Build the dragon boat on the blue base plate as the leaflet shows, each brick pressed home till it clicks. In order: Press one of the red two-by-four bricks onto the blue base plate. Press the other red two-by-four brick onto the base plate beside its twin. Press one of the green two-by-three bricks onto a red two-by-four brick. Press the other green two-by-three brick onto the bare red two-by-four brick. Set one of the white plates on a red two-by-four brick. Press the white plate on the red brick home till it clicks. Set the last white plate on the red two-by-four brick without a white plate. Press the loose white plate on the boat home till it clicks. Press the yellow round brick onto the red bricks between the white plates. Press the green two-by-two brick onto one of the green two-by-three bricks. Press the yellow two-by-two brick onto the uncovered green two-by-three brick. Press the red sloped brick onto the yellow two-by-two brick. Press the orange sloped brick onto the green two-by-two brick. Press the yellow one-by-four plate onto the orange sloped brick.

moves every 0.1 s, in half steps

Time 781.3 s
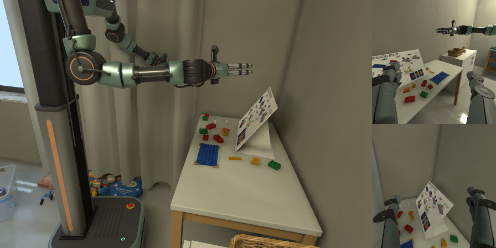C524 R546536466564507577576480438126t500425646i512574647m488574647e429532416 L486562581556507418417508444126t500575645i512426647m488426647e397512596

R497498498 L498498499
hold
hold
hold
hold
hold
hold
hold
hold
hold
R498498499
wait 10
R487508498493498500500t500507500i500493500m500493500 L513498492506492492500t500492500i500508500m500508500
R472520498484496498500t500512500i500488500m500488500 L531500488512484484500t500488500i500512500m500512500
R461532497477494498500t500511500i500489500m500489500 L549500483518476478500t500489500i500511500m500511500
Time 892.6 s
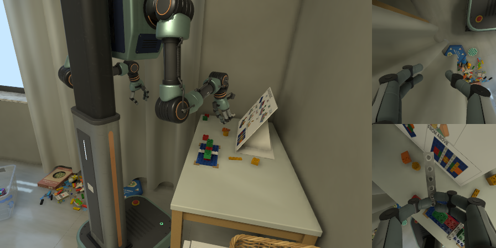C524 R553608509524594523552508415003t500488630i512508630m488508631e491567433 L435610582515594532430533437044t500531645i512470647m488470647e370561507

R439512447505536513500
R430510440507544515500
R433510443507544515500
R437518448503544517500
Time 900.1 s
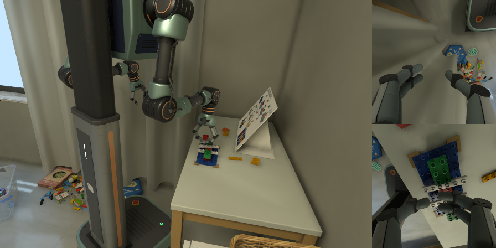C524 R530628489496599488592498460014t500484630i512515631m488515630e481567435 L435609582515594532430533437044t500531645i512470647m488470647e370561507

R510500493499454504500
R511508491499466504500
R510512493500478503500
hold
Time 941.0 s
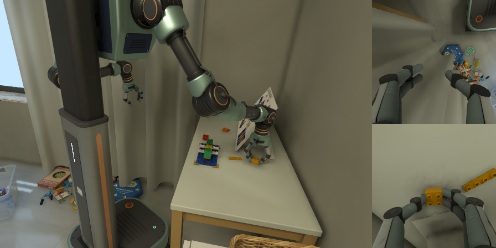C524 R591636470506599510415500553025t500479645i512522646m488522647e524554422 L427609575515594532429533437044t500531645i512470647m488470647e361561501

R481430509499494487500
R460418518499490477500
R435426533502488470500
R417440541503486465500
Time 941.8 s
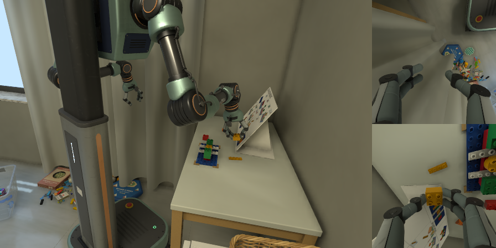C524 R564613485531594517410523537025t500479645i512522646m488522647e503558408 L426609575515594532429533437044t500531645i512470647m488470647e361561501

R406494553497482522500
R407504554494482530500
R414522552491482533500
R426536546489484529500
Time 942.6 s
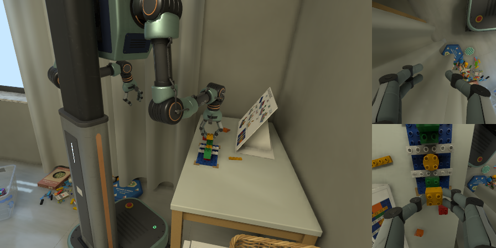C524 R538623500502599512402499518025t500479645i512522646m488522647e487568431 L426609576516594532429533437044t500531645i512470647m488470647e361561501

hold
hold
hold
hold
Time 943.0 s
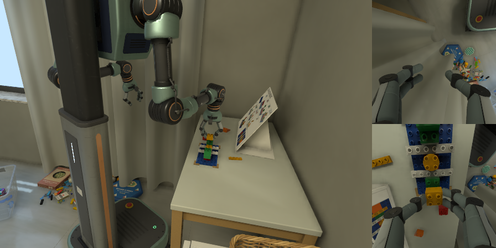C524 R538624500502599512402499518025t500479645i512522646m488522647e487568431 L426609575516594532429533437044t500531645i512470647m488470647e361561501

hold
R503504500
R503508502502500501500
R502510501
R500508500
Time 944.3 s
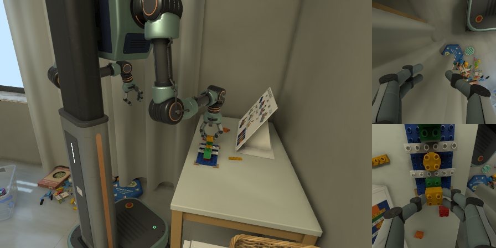C524 R538626500501599513402499518025t500479645i512521646m488522647e487568431 L427609575515594532429533437044t500531645i512470647m488470647e361561501

R502500497
R503500500
R502502501
R499506502
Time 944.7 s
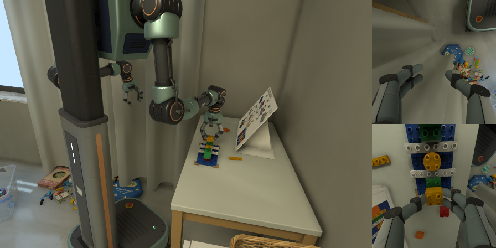C524 R539626500501599513402499518025t500479645i512522646m488522647e488568431 L426609575516594532429533437044t500531645i512470647m488470647e361561501

Rt500525489i500480493m500479492
hold
hold
R498512499
R498518496
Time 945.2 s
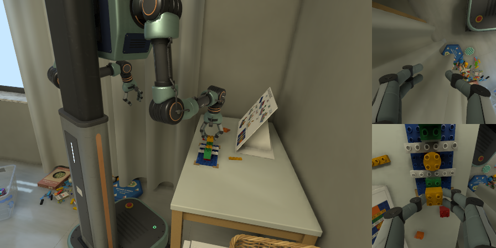C524 R539627500501599513402499518025t500479645i512521646m488521646e488568431 L426609575516594532429533437044t500531645i512470647m488470647e361561501

R498522496
R498524496
R498524496m500481493
hold
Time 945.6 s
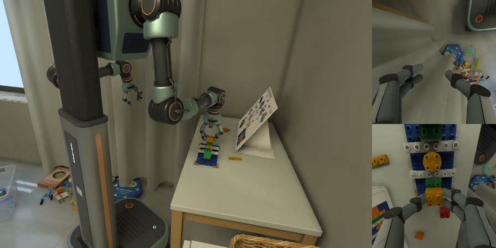C524 R539627500502599514402499518025t500479645i512521646m488521646e488568431 L426609575516593532429533437044t500531645i512470647m488470647e361561501

R500518497
R500512497
R498508499
R498504499
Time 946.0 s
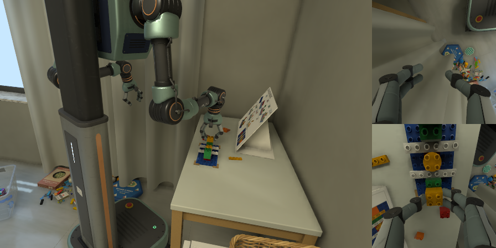C524 R539627500501599513402499518025t500479645i512521646m488522646e488568431 L426610575516594532429533437044t500531645i512470647m488470647e361561501

hold
R498504499
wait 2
R498500499t500513495i500489497m500490497
R498498499t500499500i500499500m500499500
R498498499t500499500i500501500m500501500
R498496499t500498500i500503500m500503500
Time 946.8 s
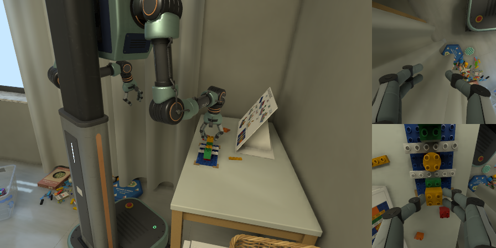C524 R539627500501599513402499518029t500477645i512523647m488523646e488568431 L426609575516594532429533437044t500531645i512470647m488470647e361561501

R500482500t500497500i500504500m500504500
R500466500501502498500t500492500i500508500m500508500
R508448503505510489500t500484500i500514500m500514500
R520442507511518481500t500487500
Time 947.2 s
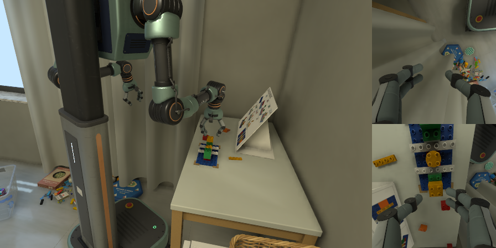C524 R540619500507599515403503523051t500465645i512534647m488534646e487568430 L427609575515594532429533437044t500531645i512470647m488470647e361561501

R537454514513522478500
R552472520517522476500t500497500
R551484521515518479500
R538488515510514485500
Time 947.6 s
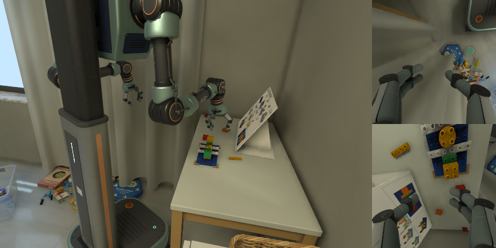C524 R550613504524594523408514537061t500461645i512538647m488538646e487567428 L426609575516594532429533437044t500531645i512470647m488470647e361561501

R520490509
hold
hold
hold
hold
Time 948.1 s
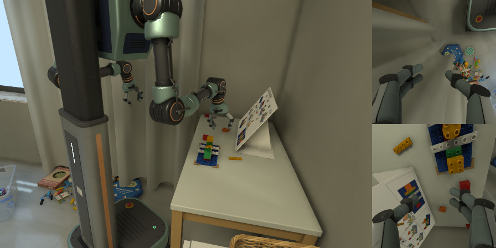C524 R552613505526593524409515539061t500460645i512538647m488538646e488567429 L426609575516594532429533437044t500531645i512470647m488470647e361561501

B501500501
B504499508
B509498520
B516497536
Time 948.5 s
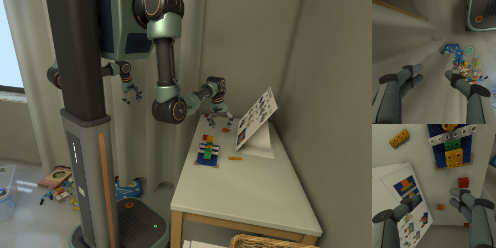C524 R552612511526593525408515536061t500460645i512538647m488538646e490567432 L424609576514593533432533435044t500531645i512470647m488470647e362561500

B523496549
B528495560
B532495569
B534495573
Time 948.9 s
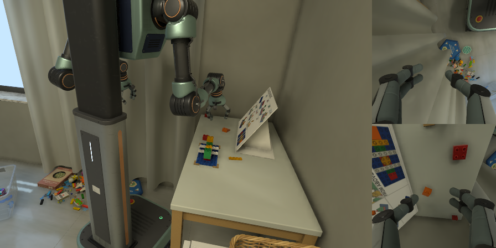C524 R551613542520593529403515519061t500460645i512538647m488538646e503567450 L414609583508594534445533423044t500531645i512470647m488470647e365561497

B535495576
B533495573
B531495569
B528495561
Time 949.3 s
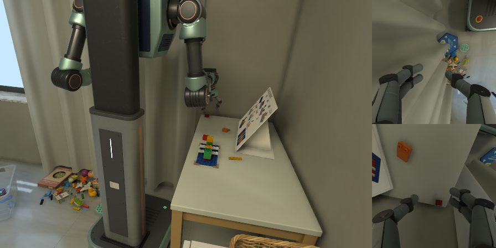C524 R543613577514594532401515498061t500460645i512538647m488538646e516567478 L400610588501594535462533414044t500531645i512470647m488470647e371561493

B523496551
B518497539
B511498525
hold
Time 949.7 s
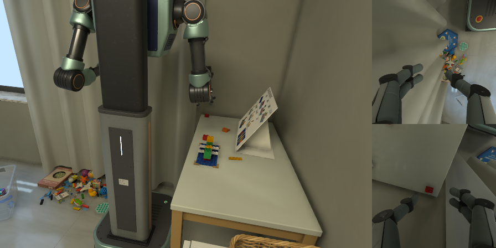C524 R537613592511594534402515488061t500460645i512538647m488538646e520567493 L393610589497594535471533410044t500531645i512470647m488470647e374561492

hold
hold
hold
hold
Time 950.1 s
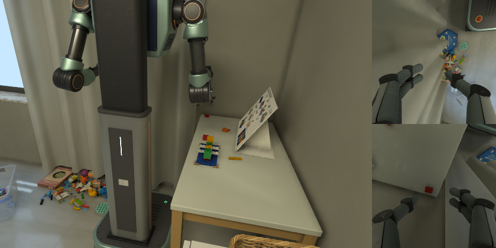C524 R537612591511593534402515488061t500460645i512538647m488538646e520567493 L393609588497594535471533410044t500531645i512470647m488470647e374561491

R502502504
R506508519498506503500
R514512539494512505500 L500498497
R524516566490518510500
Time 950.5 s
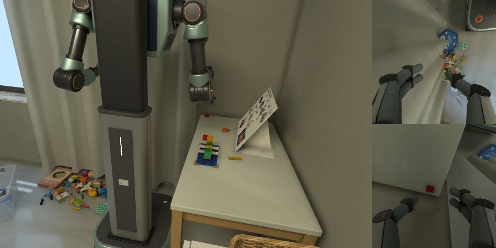C524 R539615597510595531401512493061t500460645i512538647m488538646e521568499 L393609589497594535471533410044t500531645i512470647m488470647e374561492

R530520585488524514500
R530536582484528516500
R521554564480526515500
R512558538482520512500
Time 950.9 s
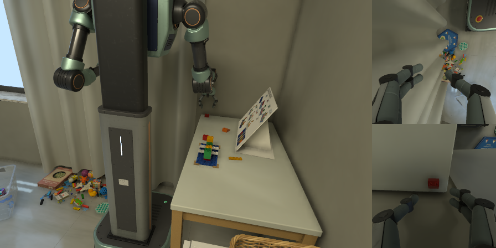C524 R544624613504599517401502511061t500460645i512538647m488538646e524564523 L393609589497594535471533410044t500531645i512470647m488470647e374561492

R504552515487514508500
R501536498492508504500
hold
R500500497
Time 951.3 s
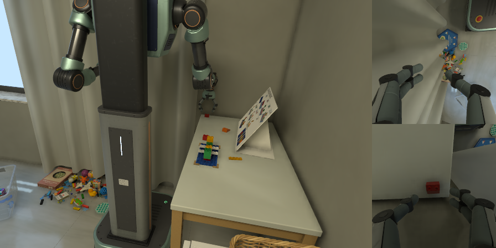C524 R544630614501599512401500516061t500460645i512538647m488538646e525561530 L393609589497594535471533410044t500531645i512470647m488470647e374561491

hold
hold
hold
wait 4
R502516497t500505500i500495500m500495500
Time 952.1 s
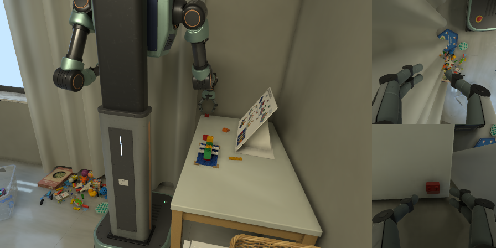C524 R544630613502599512401500516061t500460645i512538647m488538646e525561530 L393609589497594535471533410044t500531645i512470647m488470647e374561491

R505532496501500498500
R504538498t500505500i500495500
R501534498t500505500i500495500m500495500
R500522497t500505500i500495500m500495500
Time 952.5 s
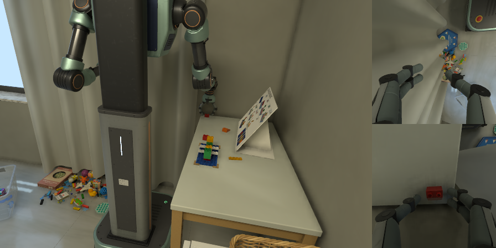C524 R545638613502599512401500516050t500466645i512533647m488533646e524561531 L393609589497594535471533410044t500531645i512470647m488470647e374561491

Rt500505500i500495500
Rt500505500i500495500m500495500
Rt500505500m500495500
Rt500505500i500495500
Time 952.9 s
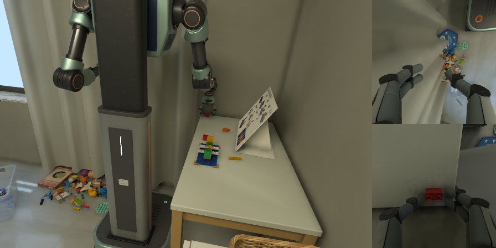C524 R545639613502599512401500516039t500472645i512530646m488528646e524561531 L393609589497594535471533410044t500531645i512470647m488470647e374561491

Rt500505500m500496500
Rt500505500i500495500m500496500
Rt500505500i500495500m500496500
Rt500505500m500496500
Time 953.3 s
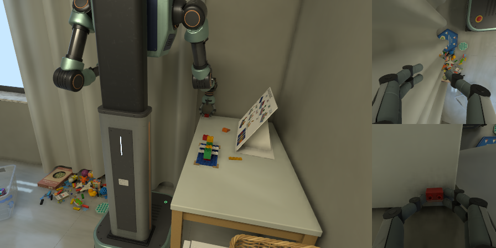C524 R545639613502599512401500516030t500478645i512527646m488524646e524561531 L393609589497594535471533410044t500531645i512470647m488470647e374561492

Rt500499500i500495500m500501500
hold
Rt500501500i500501500m500499500
Rt500512496i500494498m500492498
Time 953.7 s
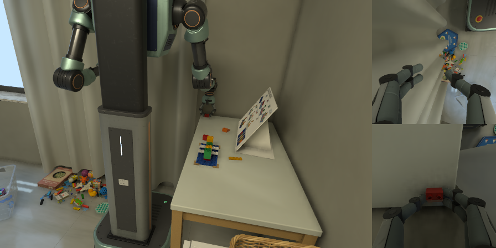C524 R545638613502599512401500516030t500477646i512525646m488525647e524561531 L393609589497594535471533410044t500531645i512470647m488470647e374561492

Rt500521492i500486496m500484495
R501498498t500526488i500480493m500479492
R500482497t500524489
R500460497501498498500m500479493
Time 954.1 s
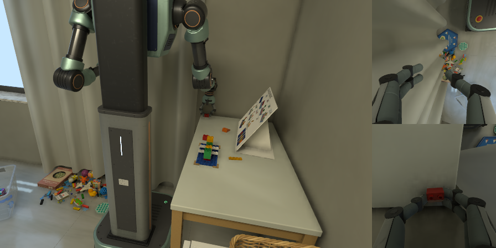C524 R545638613502599512401500516025t500481645i512524646m488523646e524561531 L393609589497594535471533410044t500531645i512470647m488470647e374561491

R498438486504494498500
R496428468506492495500
R491434440507490493500
R487454418509488491500
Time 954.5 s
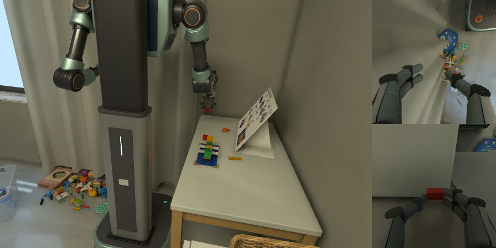C524 R544625607505599516401503511025t500481645i512524646m488523646e525565520 L393609589497594535471533410044t500531645i512470647m488470647e374561491

R485476404509486491500
R486492399509486491500
R485502396507486490500
R486506399508488489500
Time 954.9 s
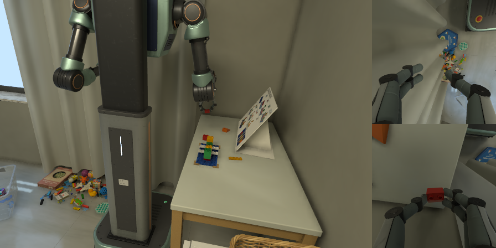C524 R541622587510597523400510501025t500481645i512524646m488523646e524567495 L393609589497594535471533410044t500531645i512470647m488470647e374561492

R486504402507488490500
R487500408507490493500
R489494426506492495500
R491492444503494495500
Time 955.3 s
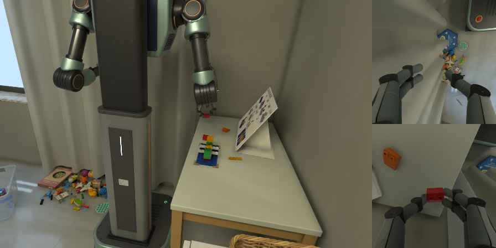C524 R539622568513595529401516495025t500481645i512524646m488523646e525562472 L393609589497594535471533410044t500531645i512470647m488470647e374561492

R497494473
R499498492
hold
hold
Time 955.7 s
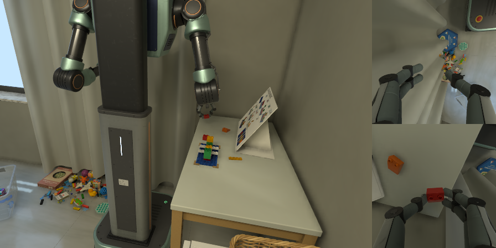C524 R538621565514594530402517493025t500481645i512524646m488523646e525560468 L393609589497594535471533410044t500531645i512470647m488470647e374561492

hold
hold
B498500496
B494502484
B489503467
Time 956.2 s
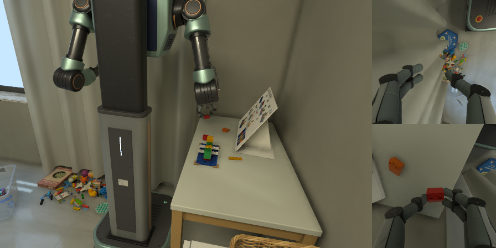C524 R539621564514595529402517494025t500481645i512524646m488523646e524560466 L394609589498594535470533410044t500531645i512470647m488470647e374561492

B484505450
B481506439
B478507432
B478507432
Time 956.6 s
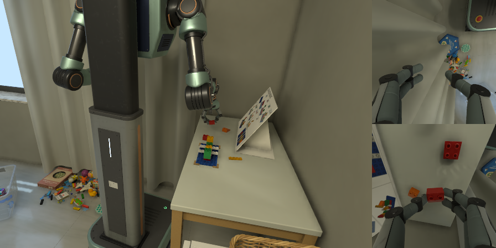C524 R545621539519595526402517512025t500481645i512524646m488523646e514560447 L407609589504594535455533417044t500531645i512470647m488470647e371561497

B480507437
B483506445
B488504461
R500500503 B493502478
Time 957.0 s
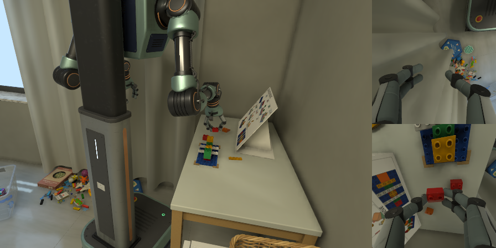C524 R547621516523594523405517527025t500481645i512524646m488523646e502560430 L418609587509593534442533425044t500531645i512470647m488470647e368561502

hold
hold
hold
hold
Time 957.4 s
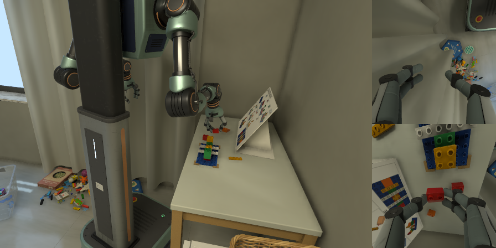C524 R547621514524594523406517528025t500481645i512524646m488523646e501560429 L420609588510594534441533426044t500531645i512470647m488470647e368561503

hold
hold
R489490480497498505500
R479482461492494511500
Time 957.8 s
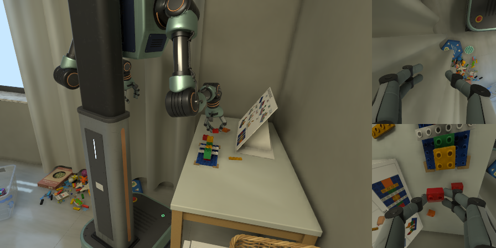C524 R547621513522595522405516528025t500481645i512524646m488523646e502559428 L419609587510594534441533426044t500531645i512470647m488470647e368561503

R468472441488490521500
R464472430483488527500
R472494446485490524500
R483518468490494517500
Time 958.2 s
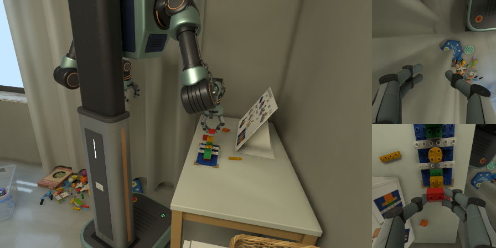C524 R540617501506599513402503519025t500481645i512524646m488523646e515550417 L419609587510594534441533426044t500531645i512470647m488470647e368561503

R493518490
hold
hold
R500500500t500522490m500479492
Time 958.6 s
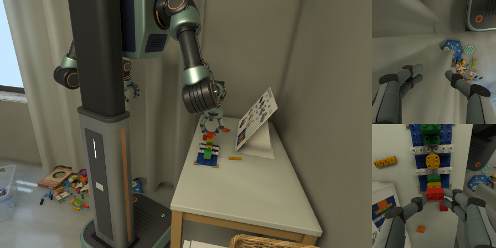C524 R539619499502599512402500519025t500481645i512524646m488523646e515550417 L419609587510594534441533426044t500531645i512470647m488470647e368561503

hold
hold
hold
hold
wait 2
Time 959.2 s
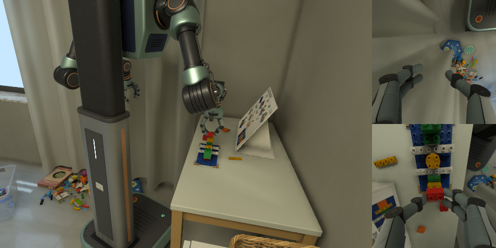C524 R539619499502599512402500519025t500481645i512524646m488523646e515550417 L419609587510594534441533426044t500531645i512470647m488470647e368561503

R499500502
hold
R500498500
hold
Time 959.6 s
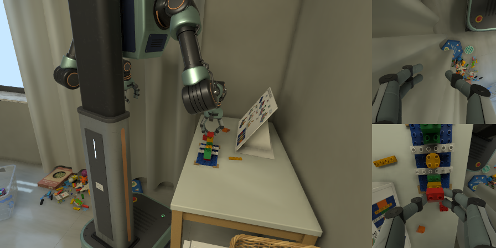C524 R539620500502599512402500519025t500481645i512524646m488523646e514551418 L419609587510594534441533426044t500531645i512470647m488470647e368561503

hold
R500504500500500503500
R501510498
R503510500500500503500
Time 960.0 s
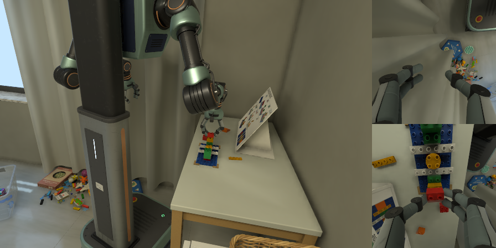C524 R539621499501599512402499519025t500481645i512524646m488523646e515551418 L419609587510594534441533426044t500531645i512470647m488470647e368561503

R500508500
R502504501
R503502500
R502500501
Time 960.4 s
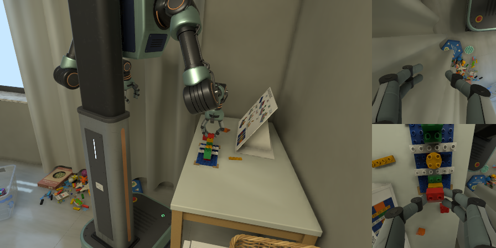C524 R540622500500599512402498519025t500481645i512524646m488523646e516551418 L419609587510594534441533426044t500531645i512470647m488470647e368561503

R498500503
R493500503
R492500497
R495502494
